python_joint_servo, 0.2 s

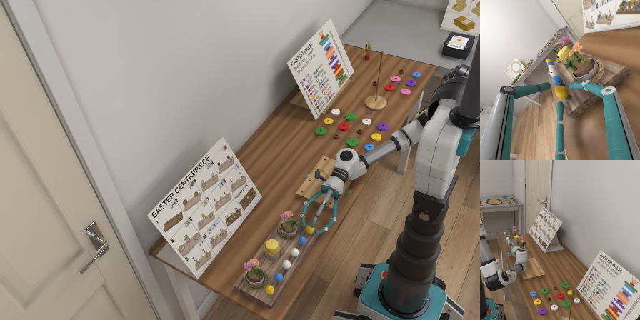R joints 15 35 -62 96 -66 33 -110, 334 157 60, 1 96 -29, 26 -28 -92, 45, tips 0 -29 199, 25 15 199, -25 15 199. Torso joints 400. Base. Camera -114 1028 1388, 46 -54 -70, -82 -56 -10
arm.servo_j([0.263, 0.614, -1.083, 1.684, -1.150, 0.577, -1.919])
arm.gripper.move(0.045)
arm.move_thumb(0.000, -0.029, 0.199)
arm.move_index(0.025, 0.015, 0.199)
arm.move_middle(-0.025, 0.015, 0.199)
torso.move(0.400)
base.move(0.000, 0.000, 0.000)

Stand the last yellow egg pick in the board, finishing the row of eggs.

arm.servo_j([0.269, 0.655, -1.063, 1.715, -1.133, 0.596, -1.909])
arm.move_thumb(0.000, -0.028, 0.199)
arm.move_index(0.024, 0.014, 0.199)
